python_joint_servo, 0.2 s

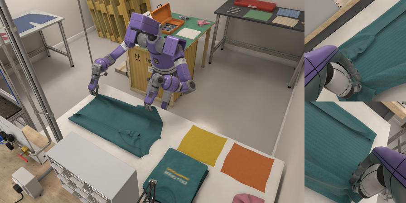R joints 61 38 -25 101 37 -91 26, 547 -249 869, -18 0 -98, 98 0 -18, 0, tips 11 46 122, 21 54 125, 3 57 126, -12 50 122. L joints 57 43 -18 119 39 -96 32, 509 241 931, -5 0 -100, -100 1 5, 0, tips 16 -43 122, 22 -56 125, 4 -54 124, -13 -52 122. Torso joints 412. Base. Camera 1493 944 2067, -62 -42 -67, -55 83 -2
right.servo_j([1.073, 0.663, -0.432, 1.765, 0.648, -1.580, 0.459])
right.gripper.move(0.000)
right.move_thumb(0.011, 0.046, 0.122)
right.move_index(0.021, 0.054, 0.125)
right.move_middle(0.003, 0.057, 0.126)
right.move_ring(-0.012, 0.050, 0.122)
left.servo_j([1.000, 0.744, -0.322, 2.080, 0.675, -1.677, 0.560])
left.gripper.move(0.000)
left.move_thumb(0.016, -0.043, 0.122)
left.move_index(0.022, -0.056, 0.125)
left.move_middle(0.004, -0.054, 0.124)
left.move_ring(-0.013, -0.052, 0.122)
torso.move(0.412)
base.move(0.000, 0.000, 0.000)

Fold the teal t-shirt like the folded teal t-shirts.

right.servo_j([1.143, 0.627, -0.454, 1.668, 0.654, -1.592, 0.423])
right.move_thumb(0.017, 0.056, 0.118)
right.move_index(0.020, 0.045, 0.121)
right.move_middle(0.004, 0.050, 0.123)
left.servo_j([1.098, 0.697, -0.364, 1.951, 0.664, -1.664, 0.511])
left.move_thumb(0.016, -0.052, 0.119)
left.move_index(0.021, -0.048, 0.122)
left.move_middle(0.004, -0.052, 0.123)
